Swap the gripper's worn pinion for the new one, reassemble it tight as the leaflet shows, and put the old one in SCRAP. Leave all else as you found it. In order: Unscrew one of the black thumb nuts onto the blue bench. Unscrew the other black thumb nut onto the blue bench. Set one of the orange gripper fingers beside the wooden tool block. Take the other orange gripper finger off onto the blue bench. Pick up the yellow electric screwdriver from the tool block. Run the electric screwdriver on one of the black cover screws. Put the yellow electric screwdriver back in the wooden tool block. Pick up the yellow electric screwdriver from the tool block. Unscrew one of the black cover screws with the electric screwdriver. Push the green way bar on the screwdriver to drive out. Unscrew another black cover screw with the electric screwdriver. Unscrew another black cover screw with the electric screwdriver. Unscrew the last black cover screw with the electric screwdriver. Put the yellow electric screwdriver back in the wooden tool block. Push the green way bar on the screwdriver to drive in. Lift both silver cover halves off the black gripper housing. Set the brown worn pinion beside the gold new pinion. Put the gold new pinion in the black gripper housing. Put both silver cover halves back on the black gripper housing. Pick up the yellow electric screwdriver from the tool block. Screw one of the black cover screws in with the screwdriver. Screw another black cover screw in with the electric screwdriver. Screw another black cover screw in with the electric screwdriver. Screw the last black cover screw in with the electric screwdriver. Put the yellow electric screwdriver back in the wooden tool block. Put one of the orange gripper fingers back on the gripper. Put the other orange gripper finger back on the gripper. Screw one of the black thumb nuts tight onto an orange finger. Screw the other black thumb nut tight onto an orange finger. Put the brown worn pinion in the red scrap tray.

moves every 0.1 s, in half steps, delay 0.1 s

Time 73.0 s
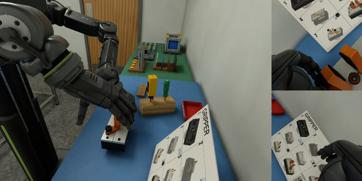C531 R484554313500600500600500509081t513490603i518589604m503590605r489590602l476588586e390528297 L492612390500600500403500523020t512475604i520441605m505443604r492466548l482466544e462542467

hold
hold
Lt504486495i499505498m500503499r499499499l500499499
L500496503501512501500t503491497i500503499m500502499r500499500
L500498503501552501500t500498500i500501500m500501500r501500500l500500501
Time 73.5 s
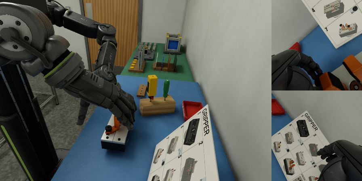C531 R485554313500600500600500509081t513490603i518589604m503590605r489590602l476588586e390528297 L492612390501600500400501506020t512475604i520441605m505443604r491465547l482465543e462543464

L500500503501592501500t500501500i500499500m500499500r500501500l500501501e513472554
L499502504500620500500t499501500i500499500m500498500
L498502506499624501500t499501500i500498500m500497500e515450543
L498500506499606501500
L499496504499588501500
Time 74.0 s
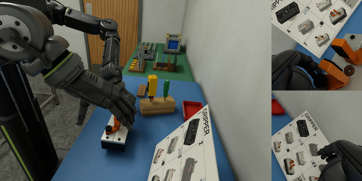C531 R485554314500600500600500509081t513490603i518589604m503590605r489590602l476588586e390528297 L492613390500600501423499564025t511477604i520440605m505441604r492466547l481466544e464537473

L500496503499574501500
L503494503497570500500t502499500i500505500m500503501r500501508l501501506e503480487
L504494501499568499500m500501501e495530506
L501494501497568500500t501499500i500502500m500498501e485576516
L497498503497568500500t500495499m500500499r500499502
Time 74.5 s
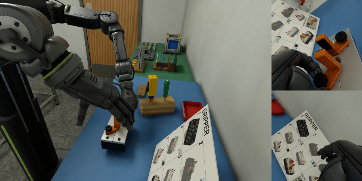C531 R485554313500600500600500509081t513490603i518589604m503590605r489590602l476588586e390528297 L493612390500600501473499596024t512478605i520441606m505441605r492467553l482467548e465530473

L498498506497536500500t500488497i499503499m500504499r500499499l500500499
L496498504499488499500t501485495i499507498m500507498r500500497l500500498e500504506
L497498503500448500500t501487496i499508498
L496498502500430500500t501489497i499509498r500500498l501500498e514436491
L495496503499426501500t502488496m500506498r500500498l501499498
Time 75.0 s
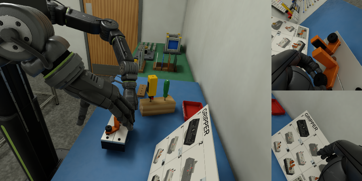C531 R485554313500600500600500509081t513490603i518589604m503590605r489590602l476588586e390528297 L493612390500600501486499599021t512474604i520441605m505441605r492466553l482467548e464537475

L495496503497426500500r500500498
L496496502497424500500t503487496r500500498l500500498
L499496501499408499500r500500498l500500498e490546496
L500494500499390499500
L499494499500376497500e484550449
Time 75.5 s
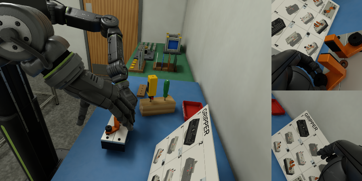C531 R485554313500600500600500509081t513490603i518589604m503590605r489590602l476588586e390528297 L492612390499600500434499575020t512474604i520441605m505442604r492466550l482466545e465535475

L499494499500372497500r500499499l500499499e483542426
L497496500500404497500
L499498501501446499500
Lr500499499l500499499
Lt501489497i499507498m500504499
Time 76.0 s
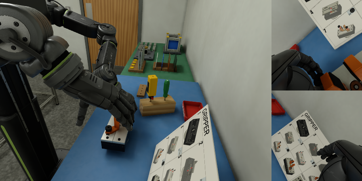C531 R485554313500600500600500509081t513490603i518589604m503590605r489590602l476588586e390528297 L492611390500600500400500506020t513474604i520441605m505442604r492466548l482465544e462543464

L497500503500500500500t501492498i499506499m500502500
L497498503r499499499
L499478501m500503499
L503454503500502500500e510466504
L521456503500522500500e514458515
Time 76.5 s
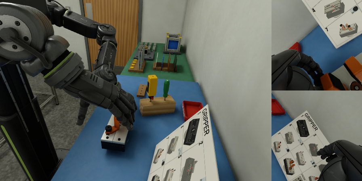C531 R485554313500600500600500509081t513490603i518589604m503590605r489590602l476588586e390528297 L492610390500600500400500506021t513475604i520441605m505442605r491464547l482464543e462542464

L543476503500546500500e513464525
L560506502500568500500e507482531
L570524503500578500500t501490497e503496524
L567550503499576499500t501488496i499507498m500504498e498512506
L561574503499568499500t501487496i499508498m500505498
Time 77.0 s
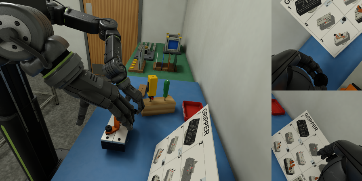C531 R485554313500600500600500509081t513490603i518589604m503590605r489590602l476588586e390528297 L502608390499600501408499539021t513475604i520441605m505442605r491464547l482464543e464537469

L550598501497558500500
L540614500497550500500
L527608503497534497500
L516588503t501489497i499507498m500504499
L504560504t501496499i499503500m500502500
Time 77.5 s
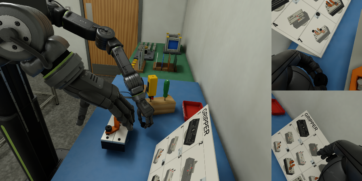C531 R485554313500600500600500509081t513490603i518589604m503590605r489590602l476588586e390528297 L513628390498600501433498574020t513474604i520441605m505442604r491464547l482464543e459548460

L497538503t500501500i500499500m500499500
L496518502t500501500i500499500
L497508503500502497500t500501500i500498500m500498500
Lt500502500i500498500m500498500
L497498503499500499500t500505500i500496500m500495500e494510498
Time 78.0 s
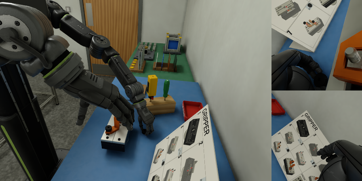C531 R485554313500600500600500509081t513490603i518589604m503590605r489590602l476588586e390528297 L514637390500600500435500576024t513476604i520439605m505441605r491464547l482464543e454556454

Lt500507500r500502502l500500502
Li500499500m500498501r500502505l500501503
Lt500504501r500501504l501502505
Lt500502500l500501503
Lr500500502
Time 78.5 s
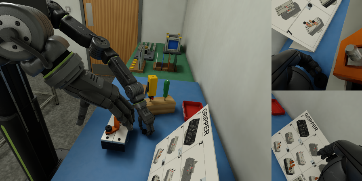C531 R485554313500600500600500509081t513490603i518589604m503590605r489590602l476588586e390528297 L514637390500600500435501576035t513483604i520436605m505436605r491466551l482466546e453557454

Lt500501500l500500501
Lr500500502l500500501
L493496505
L492496506r500500502l500500501
hold
Lr500500502
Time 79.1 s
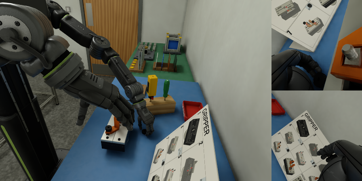C531 R485554313500600500600500509081t513490603i518589604m503590605r489590602l476588586e390528297 L514637390500600500435501576036t512485605i520436605m505436606r491466554l481466549e453557455

L495496503
hold
hold
L497468503
L496438502t500499500i499501500m500501500l501501501
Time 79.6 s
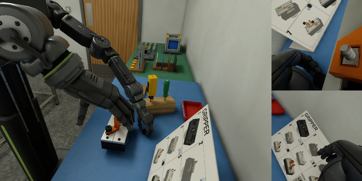C531 R485554313500600500600500509081t513490603i518589604m503590605r489590602l476588586e390528297 L513636390500600499435501576036t512485605i520436605m505436606r491466556l481466549e454556456

L487406499501506496500l501501500
L477390496502512494500i500501500l501501500
L465376488502520491500l500500501
L456368483504526490500l500500501
L451366480503530487500e525418538
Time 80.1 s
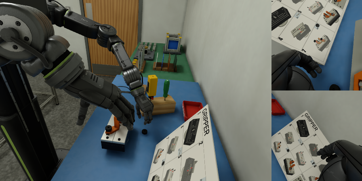C531 R485554314500600500600500509081t513490603i518589604m503590605r489590602l476588586e390528297 L510616388505600500441503581035t512484605i520437605m505437606r491466556l482467550e462544467

L445370478505532486500
L436390473505536483500
L424412465506544478500
L410442457507556474500
L398466452509568468500
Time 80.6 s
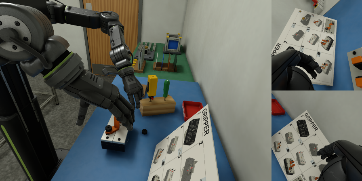C531 R485554313500600500600500509081t513490603i518589604m503590605r489590602l476588586e390528297 L498591381519598501466506594035t512484605i520437605m505437606r491466556l482467550e466529473

L394488451509574465500e501472469
L399506454509572465500
L416540463507560471500
L433566473506544478500
L458558484502526489500
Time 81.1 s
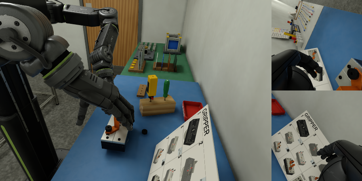C531 R485554313500600500600500509081t513490603i518589604m503590605r489590602l476588586e390528297 L478592371541591492516502599035t512484605i520437605m505437606r491466556l482467550e466525468

L478532494
hold
hold
L497498503500500500500
hold
hold
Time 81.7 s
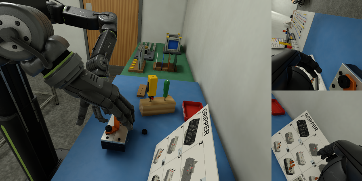C531 R485554313500600500600500509081t513490603i518589604m503590605r489590602l476588586e390528297 L474598369544589489524500597035t512484605i520437605m505437606r491466556l482467550e465530465

L500500503
L501500501
hold
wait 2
L496526504
L495554506
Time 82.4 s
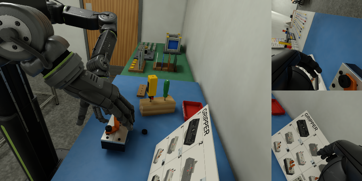C531 R485554313500600500600500509081t513490603i518589604m503590605r489590602l476588586e390528297 L475598369544589489524500597035t512484605i520437605m505437606r491466556l482467550e465529465

L495568506
L495564506500500497500t500497500i500503500m500503500
L496550504t500491500i500509500m500509500
L496538504t500497500i500503500m500502500
L497522503t501488497i499506498m500506498r500500498l500500499
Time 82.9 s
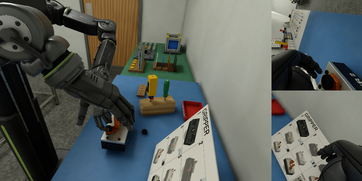C531 R485554313500600500600500509081t513490603i518589604m503590605r489590602l476588586e390528297 L474611369544589489524500597028t512481605i520441606m505441606r491466556l482467550e463539464

Lt501500500i500501500m500505500r500500499l501500500
L499502501500502500500t501492498i499505499m500505498
Lt502481495i499510498m500509497r500500498l500500498
Lt504471489i498514496m500513494l500500498
Lr500500497
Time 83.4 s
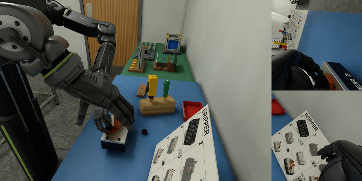C531 R485554313500600500600500509081t513490603i518589604m503590605r489590602l476588586e390528297 L474614369544589489525500597021t512478604i520445605m505445605r491466555l482467549e462541463

Lt504471488i498514495m499514494l501500498
Lr500500498
L497498503500498500500r500500498l501500498
hold
Lr500500498l500500498
hold
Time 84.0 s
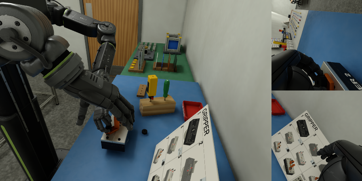C531 R485554313500600500600500509081t513490603i518589604m503590605r489590602l476588586e390528297 L474614370544589489525500597019t512477604i520445605m504445605r492466551l483467546e462541464

L499500501500496500500
L497500500500478500500r500499498l500499499
L499500499500458500500
L499498499499442499500
L500498497499436499500e475552477
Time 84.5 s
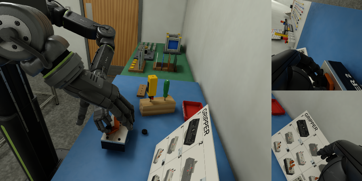C531 R485554313500600500600500509081t513490603i518589604m503590605r489590602l476588586e390528297 L474614369545589496509499600019t512477604i520445605m504445605r492466548l482466544e461545464

L498498496499434499500
L499498499499438499500
L499498499499456499500i498515495r500499499l500499499
hold
hold
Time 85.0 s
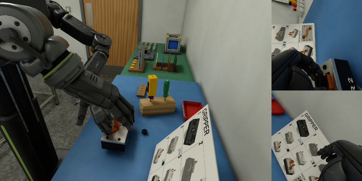C531 R485554313500600500600500509081t513490603i518589604m503590605r489590602l476588586e390528297 L474614369543589515467500594019t512477604i520445605m504445605r492465547l482465543e455555458

hold
hold
L497500503500482500500t503478493i498511497m501511496r500499500
L497500503500476500500t501492498i499504499m500504499e483520483
L498500506500518500500t500501500i500499500m499500500r500501500
L496500510501576499500t500501500i500499500m499499500r500501500
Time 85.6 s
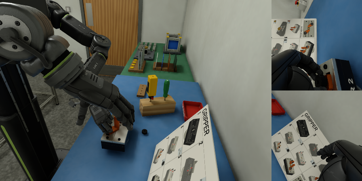C531 R485554313500600500600500509081t513490603i518589604m503590605r489590602l476588586e390528297 L474614369541589518459500591021t511478604i520444605m504444605r492464547l482465543e454557457

L498500514501616499500t500501500i500498500m500498500
L498500514500624500500t501500500i499500500r500500502l500501502
L503496511499596501500t501492498i499504499m501505498r500501508l501502507
Lt502485496i499508498m501508497r500501505l501502505
L500494500499492501500t502481495i499510498m501510497r500499501l500500501
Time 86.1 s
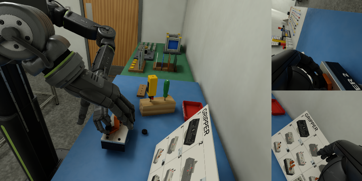C531 R485554314500600500600500509081t513490603i518589604m503590605r489590602l476588586e390528297 L474614370544589489528498596023t512478604i520443605m504442605r492466550l482466545e462544465

L496496496499436501500t500483495r500500498l500500498e472578505
L497496495497394500500m500509497r500500498
L502494494497368497500r499500498l501499498e441598443
L502492494497368497500t501485496i499507498r500500498l501499498
L501494493498384496500t501486496i499506498m500508497r500500498
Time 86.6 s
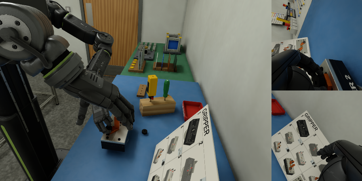C531 R485554314500600500600500509081t513490603i518589604m503590605r489590602l476588586e390528297 L474614370544590508485498599020t512476604i520445606m505443605r492466550l482466546e456555462

L498496493497402497500t501488497r500499498l500500498e467492401
L497496497500422497500t500491498i499504499m500505498e501416394
L499494504500484497500t501496500i500501500m500502500r500500501l500500501e529420459
L499494510500558497500t501500500i500499500m500500501l500500501e535474547
L498494514500614500500t501501500i500499500m500499500e539508612
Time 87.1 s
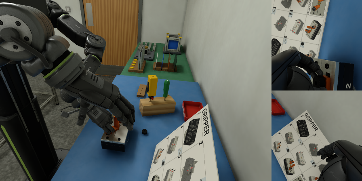C531 R485554313500600500600500509081t513490603i518589604m503590605r489590602l476588586e390528297 L474614369531589533427500569021t512477605i520445605m506442606r492465548l482466543e452551443

L498496517499638499500t500501499i500498500m500498499e544484616
L500498516499644499500t500502499i500497500m500498499e548438588
L497500513499640501500t499498500i500502500m500504500r500501506l500501506e549380530
L502496507497598500500t500493499i499505499m500504499l500501505e534390495
L506490505496544502500t501487497i499508498m500507498r500500502l500500502
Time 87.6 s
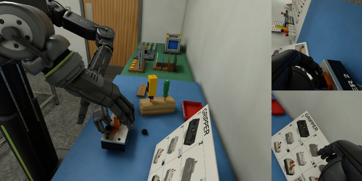C531 R485554314500600500600500509081t513490603i518589604m503590605r489590602l476588586e390528297 L473615370545589495515498599025t513479604i520442606m505441606r492466551l482466546e461543462

L500494500499472501500t501482494i499510497m499508496r500500498l500500498
L497496497499416501500t498482495i499507498e468604506
L500494494499376499500m499508497r500500498l501499498
L504492493497362497500m500509497r500500498l501499498
L504492493496372496500t500485495r500500498e431586418
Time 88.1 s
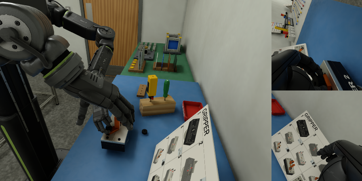C531 R485554314500600500600500509081t513490603i518589604m503590605r489590602l476588586e390528297 L474614370544590508485498599019t514475604i520446605m505442605r492466551l482466546e456553459

L504494496498390496500t499485495i499507498r500500498l500500498e441550413
L501496496500406497500e477462394
L501494501500454497500t499492498i499503499m500505498e511422427
L501494508500530497500t501500500i500499500m500501500r500500501l500500501e532454515
L499494513500596500500t501501500i500498500m500499500e537502594
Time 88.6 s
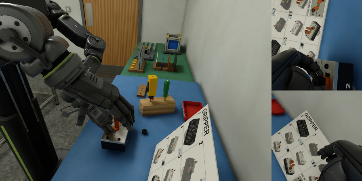C531 R485554313500600500600500509081t513490603i518589604m503590605r489590602l476588586e391528297 L474614369531589533428500569020t513476604i520446605m505442605r492466549l482466544e453551445

L498496517500630500500t500501500i500498500m500498500
L498496517499642499500t499501500i500498500m500497500
L497500513500646500500t499501500i500498500e550398555
L499498510497620500500t498499500m500501500r499500505l500501505
L505492507t499492498i499503500m500505499r499500504l500501504
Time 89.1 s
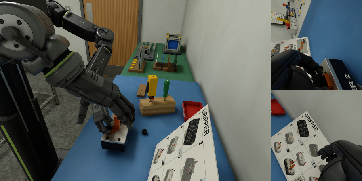C531 R485554314500600500600500509081t513490603i518589604m503590605r489590602l476588586e390528297 L474614370546589499506498600025t514478605i520442605m505439605r492466550l482466545e460545462

L501492501496502502500t500485496i499507499m500508498r500499501l500500501
L494496498499438501500t500482494i499509498m500508497r500500498l500500498e478580510
L497496495499390501500
L501494493497364497500t501483495m499507498r500500498l501499498
L502492491496366496500m499508498r500500498l501499498e432594420
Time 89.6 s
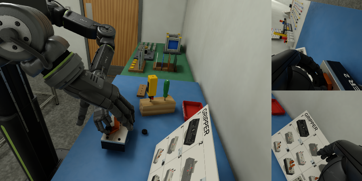C531 R485554313500600500600500509081t513490603i518589604m503590605r489590602l476588586e390528297 L474614370545589500504498600020t513475604i520444605m506442605r492466552l482467547e460547463

L501492493498384496500r500500498e434568415
L497496495499402499500r500500498l500500498e463498403
L499496499500428497500t500488496i499505498m500505498e497426404
L499494504500498497500t501497499i500502499m500502499r500500501l500500501e526436477
L499494510500570497500t501501500i500499500m500499500e534488565
